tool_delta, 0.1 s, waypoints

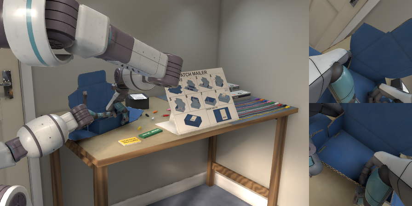R -164 552 1586, 35 91 -23, -75 41 52, 0, tips 26 35 135, 30 56 130, 8 56 79. L -281 492 1530, 52 28 81, 85 -29 -44, 119, tips 22 35 140, 29 -151 139, 6 -149 142. Base. Camera 557, 0 26 96, 100 -1 0

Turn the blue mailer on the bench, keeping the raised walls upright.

R502502517503500500499t499513493i500498499m500500500 L498501505498500500500t500500500i501504503m500499499 B500500500
